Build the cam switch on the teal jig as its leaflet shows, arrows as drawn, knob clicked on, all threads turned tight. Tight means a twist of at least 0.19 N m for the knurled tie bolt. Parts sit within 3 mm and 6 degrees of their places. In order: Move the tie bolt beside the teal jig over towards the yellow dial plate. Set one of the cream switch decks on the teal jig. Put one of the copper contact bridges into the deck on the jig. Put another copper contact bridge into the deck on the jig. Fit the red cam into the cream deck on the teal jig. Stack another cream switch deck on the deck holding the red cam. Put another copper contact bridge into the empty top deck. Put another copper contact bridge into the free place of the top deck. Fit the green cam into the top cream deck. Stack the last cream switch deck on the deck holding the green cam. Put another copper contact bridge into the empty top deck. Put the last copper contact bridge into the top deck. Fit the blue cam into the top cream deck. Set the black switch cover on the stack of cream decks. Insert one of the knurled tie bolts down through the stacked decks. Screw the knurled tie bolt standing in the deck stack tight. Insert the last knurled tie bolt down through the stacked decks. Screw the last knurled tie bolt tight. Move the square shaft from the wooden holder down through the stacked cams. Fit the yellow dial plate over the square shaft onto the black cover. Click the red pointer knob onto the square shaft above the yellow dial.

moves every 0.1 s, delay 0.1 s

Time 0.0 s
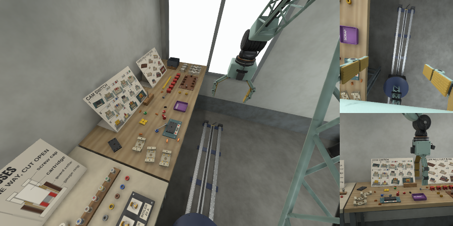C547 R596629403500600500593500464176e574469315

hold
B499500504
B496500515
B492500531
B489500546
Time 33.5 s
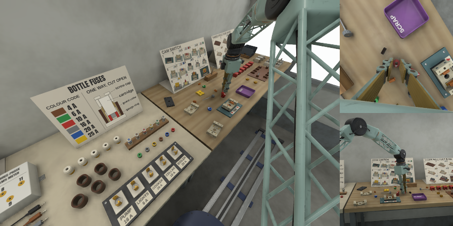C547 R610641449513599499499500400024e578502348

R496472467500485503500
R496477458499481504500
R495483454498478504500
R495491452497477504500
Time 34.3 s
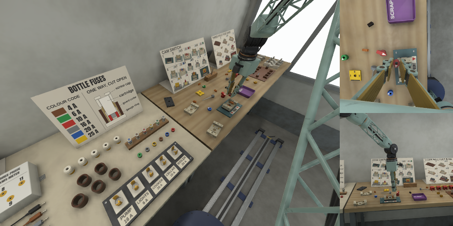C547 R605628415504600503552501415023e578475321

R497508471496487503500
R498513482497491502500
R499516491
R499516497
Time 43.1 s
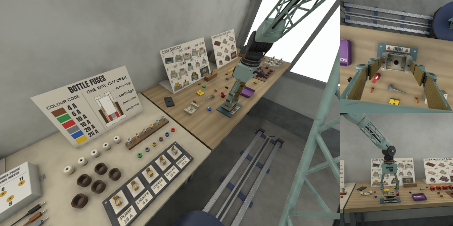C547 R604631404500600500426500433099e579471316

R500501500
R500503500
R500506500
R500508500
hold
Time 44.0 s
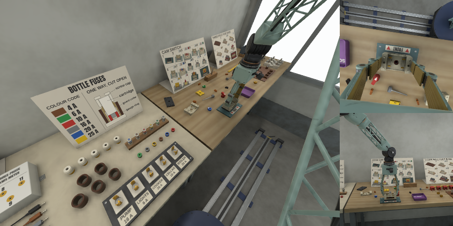C547 R604633404500600500426500433099e580472317

hold
hold
R500494500
R500484500
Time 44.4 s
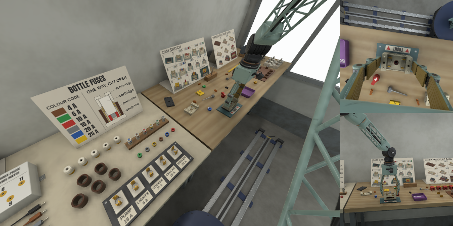C547 R604634404500600500426500433109e580473318

R499479502500499500500
R499481504500497500500
R497489511500490500460
R494494521500481500460
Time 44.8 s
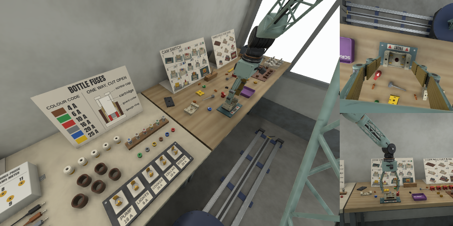C547 R604626405500600500428500431109e578470314

R491500533499473500460
R489504539499468500460
R488506543500464500460
R488508543501463500471
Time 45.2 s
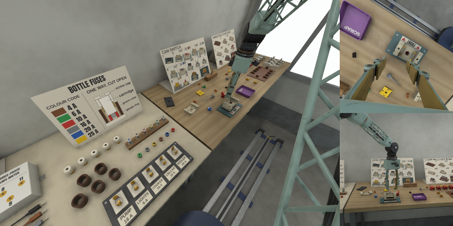C547 R600625419500600499462499408065e577476322

R489510543502464500500
R489510541502465500500
R489510539502467500500
R490511535502471500500
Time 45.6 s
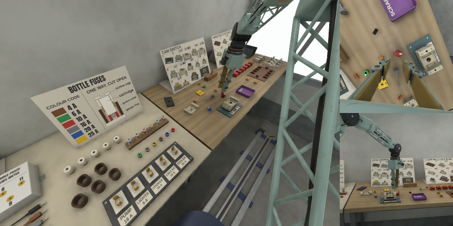C547 R595629437500600498514498401043e575487335

R492511528502476501500
R493510523502481501500
R496509516502486500500
R497508509501492500500
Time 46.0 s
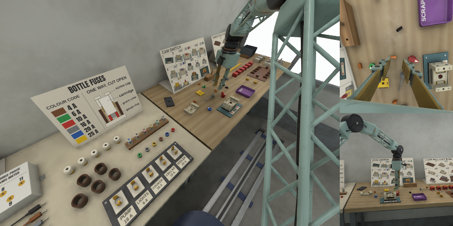C547 R592633448500600499546499411043e574496344

R499505505501496500500
hold
R500501500
hold
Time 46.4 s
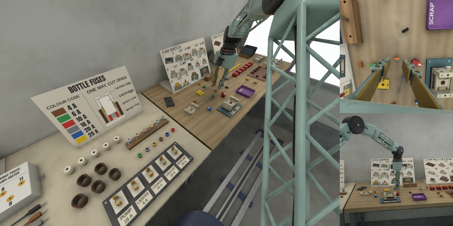C547 R592635450500600499551499414043e574499346

hold
R500508500
R500515499
R500518500
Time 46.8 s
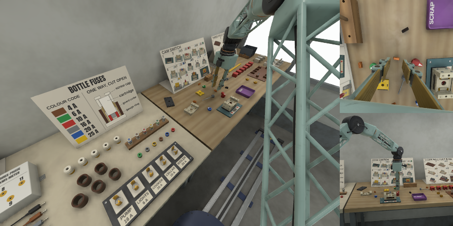C547 R592637450500600499551500414043e574499346

R500514500
R500510500
R500507500501500500476
hold
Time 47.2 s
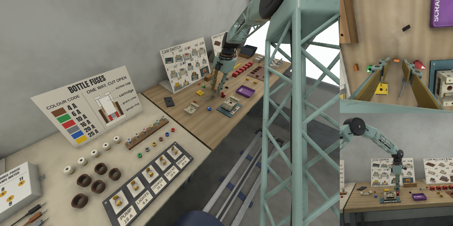C547 R592643450500600499551499414043e574502348

R500501500
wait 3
R500501500500500500495
hold
hold
R502488495
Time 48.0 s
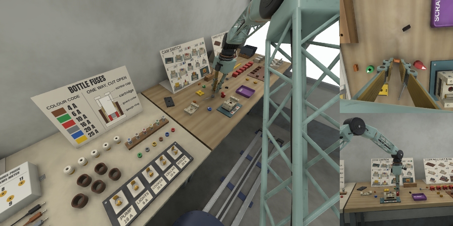C547 R592643450500600500551500414022e574501348

R504475488500499500500
R509466475500497500500
R513469464499495500500
R516474455499494500500
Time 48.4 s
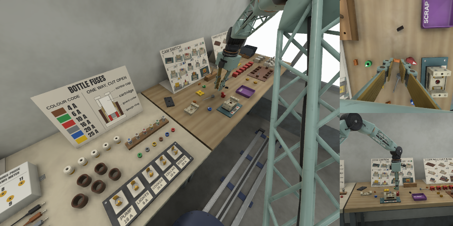C547 R594634443500600501554501416022e574494342

R518478452498494500500
R519483450498494500500
R518487451497493501500
R516492455498494500500
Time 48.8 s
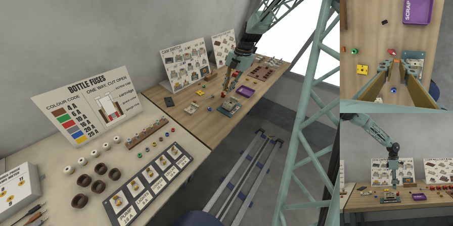C547 R601625422500600502561502421022e577478326

R514498462497495500500
R510505473
R507511484498498500500
R503515493
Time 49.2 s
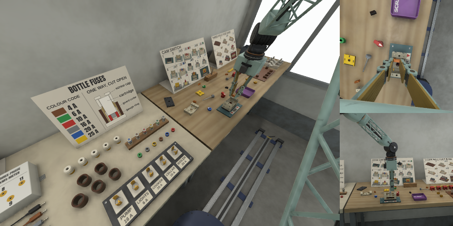C547 R606625408499600501566501425022e580471315

R501512498
R500507500
hold
hold
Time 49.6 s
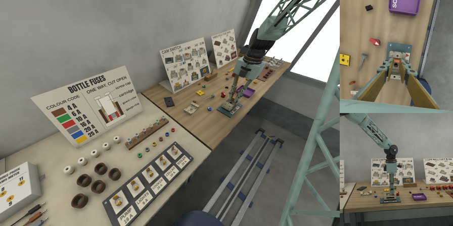C547 R607629407500600500567500425022e581472317

R500500500
hold
R500501500
R501502500
R501505500
R500507499
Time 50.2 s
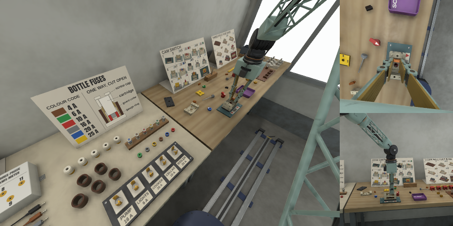C547 R607629407500600500566500425022e581472317

R500507500
R500506500500500499500
hold
hold
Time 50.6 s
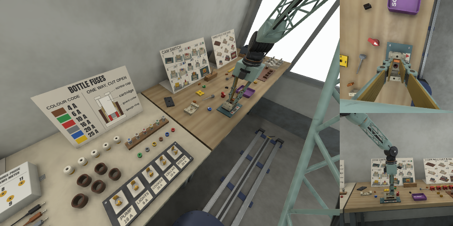C547 R607632407500600500566500425022e581473318

hold
R500501500500500501510
R500501500500500500506
hold
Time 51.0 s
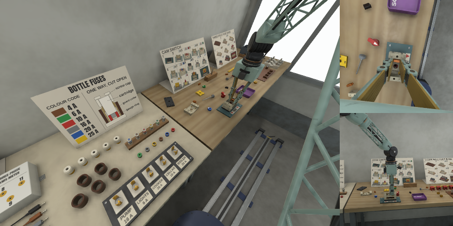C547 R607632407500600500567500425022e581473318

hold
R500498500
R500490500
R499481500
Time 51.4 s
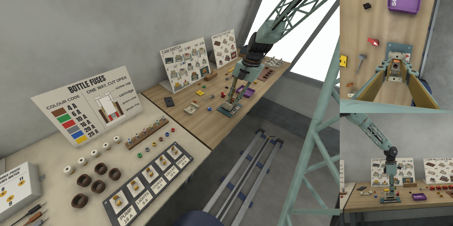C547 R607632406500600500567500425028e581473318

R495480501500499500500
R488485503499497500515
R474493506499494500500
R460498509500492500500
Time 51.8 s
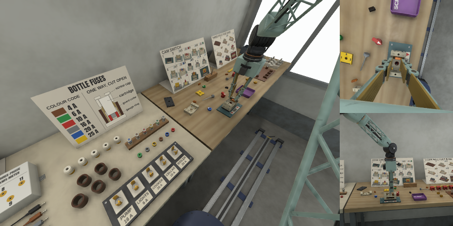C547 R605625407500600500568500427028e579471315

R452502511500490500500
R450504511500489500500
R450506511500489501500
R450507510500489501500
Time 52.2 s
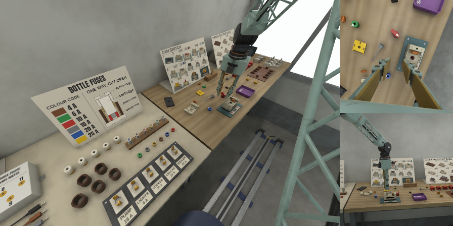C547 R586625411501600500577499437043e569471318

R450509511500489501500
R450510511500489502500
R454511510500490502500
R458511509501491502500
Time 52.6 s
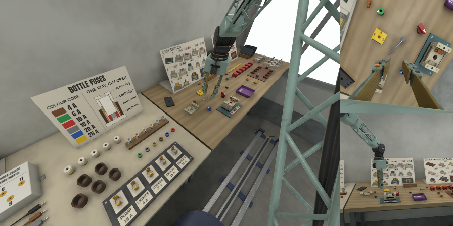C547 R565629416501600499587498450043e558473322

R465511508501492501500
R473510506501494501500
R482509504500496502500
R490507502500498502500
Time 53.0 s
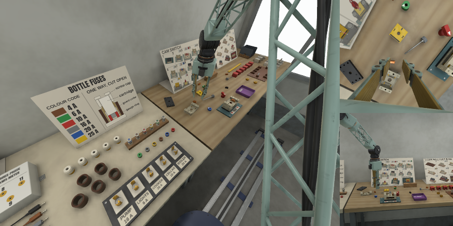C547 R550633420502600500592498461043e550477326

R497504501
hold
hold
R500508501
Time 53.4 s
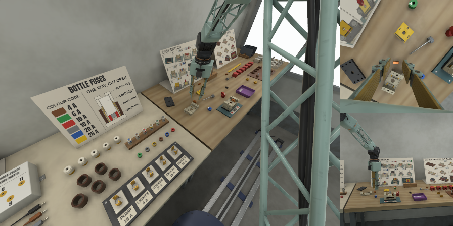C547 R547635420500600499593500462043e549478328

R500515501500501500500
R500518501
R500513500
R500509500501500500500
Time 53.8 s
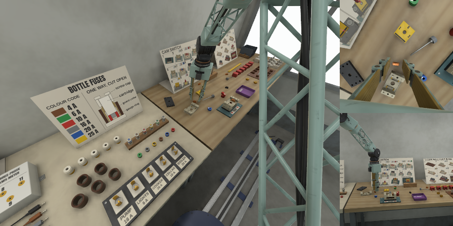C547 R547640421500600499592500461043e549480330

R500507499501500500476
R500504499
hold
hold
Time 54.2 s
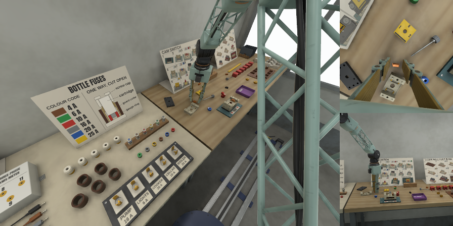C547 R547643421500600500592500461043e549481331

R500500500
hold
hold
R500500500500500500495
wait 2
R505488498500501500500
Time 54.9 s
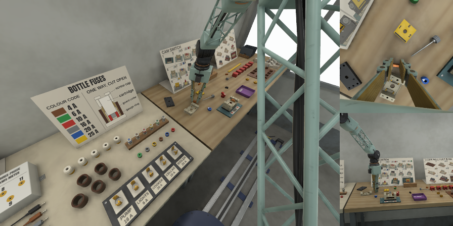C547 R547643421500600500592500461022e549481331

R512475496500503500500
R526468491500506500500
R538472488499509500500
R547477484499511501500
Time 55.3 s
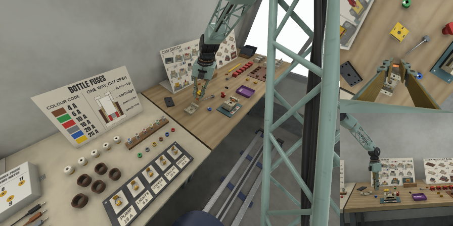C547 R553635419500600501590500457022e552476326

R550480483499512500500
R551485483499512499500
R551489483499512498500
R552492483499512498500
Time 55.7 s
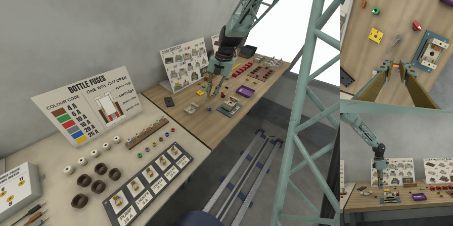C547 R573627412499600501582502443022e563470318

R550494483499511499500
R544497484499510499500
R537501487499509498500
R526505491499506498500
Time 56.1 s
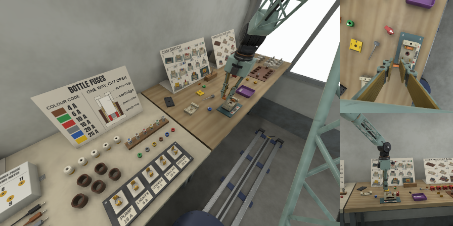C547 R593624404498600501571502430022e573467312

R516510495499504498500
R508513498
R502512500
R500507500
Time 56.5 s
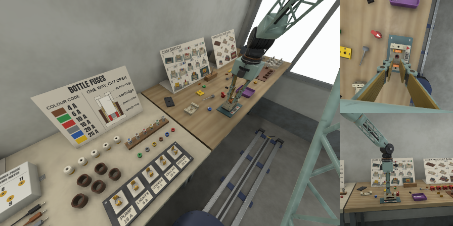C547 R601627401500600500566500425022e577468313

hold
hold
hold
R500502500
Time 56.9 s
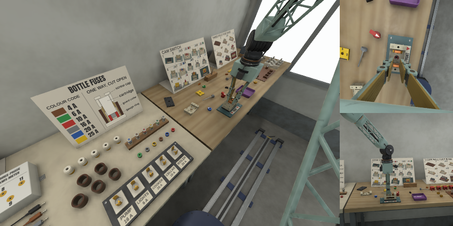C547 R601629401500600500567500425022e577469314

R500503500
R500505500
R500506500
R500507500
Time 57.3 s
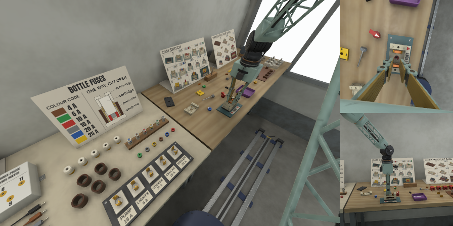C547 R601630401500600500566500425022e577470314

R500506500
hold
hold
R500501500500500500510
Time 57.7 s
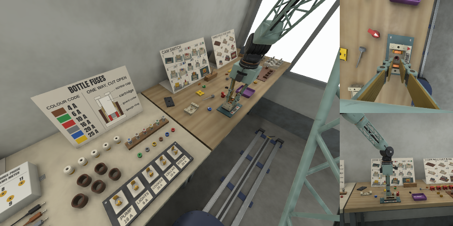C547 R601632401500600500566500425022e578470315

R500501500500500500506
hold
hold
R500498501
R500489501
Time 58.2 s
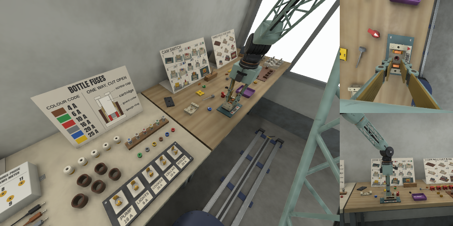C547 R601632401500600500566500425028e578470315

R499481501
R497481507500498501500
R493488516499494501520
R486496531498490501500
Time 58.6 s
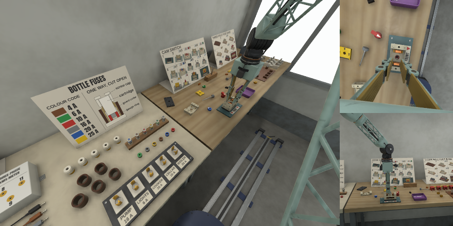C547 R601626403500600500567500426028e577469313

R480500543498486502500
R477504550497484502500
R477506552498483502500
R475508552499483502500
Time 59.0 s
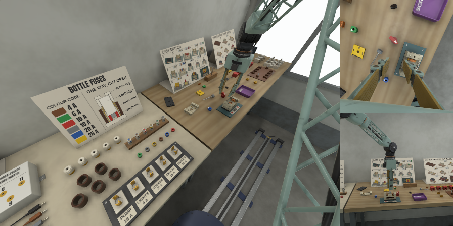C547 R594625419498600496580499440048e574477325

R476509551499483502500
R476510552499483501500
R477510552499484501500
R477511549499484501500
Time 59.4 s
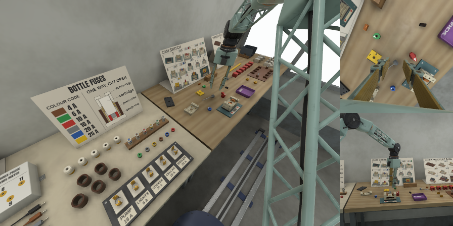C547 R584628440497600491592499461048e570493342

R479512546499485501500
R482511539500488501500
R486510531501490501500
R490508520501493501500
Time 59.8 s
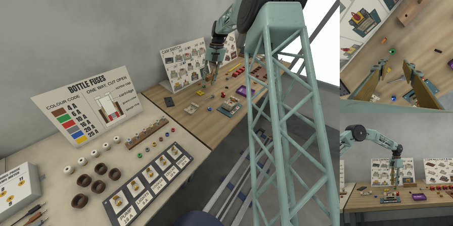C547 R576632459498599487598499481048e566514358

R493508513501496501500
R497504506
hold
R500500500501500500500
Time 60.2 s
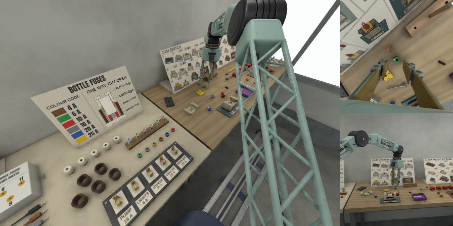C547 R573635466498599486599500488048e564522363

hold
R500502500
R500508500
R500515500
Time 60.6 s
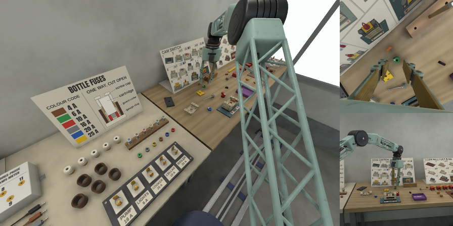C547 R573635466498599487599500489048e564521363

R500517500
R501514500
R500509500
R500507500500500500473
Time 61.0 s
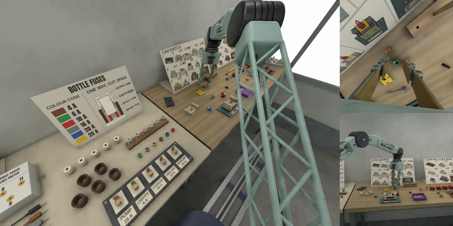C547 R573641466498599487599500488048e564523364

hold
R500502500
hold
hold
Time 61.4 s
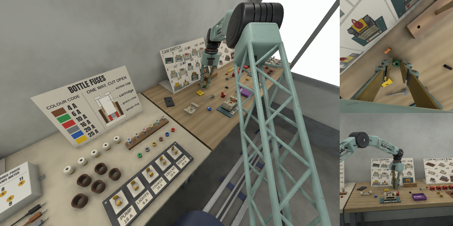C547 R573643466498599487599500488028e564524364

hold
hold
R502490497500497500490
R504478492501492500500
R508470483502481500500
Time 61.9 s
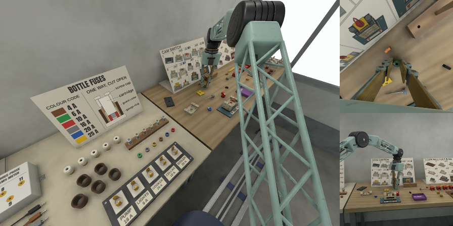C547 R573641464499599487600500492027e564523363

R513472475502471500500
R516478469501466500500
R517482467501464500500
R517487466500463500500
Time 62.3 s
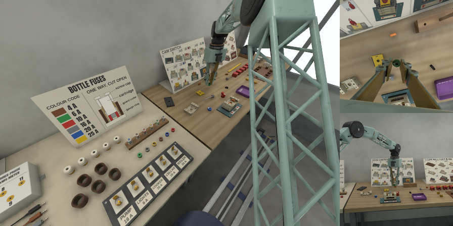C547 R579630454503600492594500534027e565506353

R518488466500463500500
R518491467500463501500
R518492466500463501500
R517494466500463501500
